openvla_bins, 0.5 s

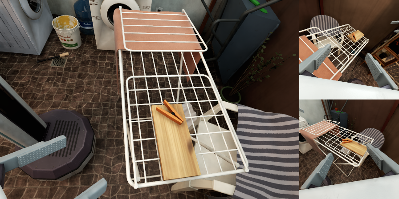R -115 101 263, 61 -24 76, 76 47 -46, 100. L -92 -403 610, 47 88 3, -74 42 -52, 104. Camera 1517, 13 -53 -84

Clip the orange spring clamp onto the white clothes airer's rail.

150 104 181 150 122 190 235 128 128 128 128 128 128 255
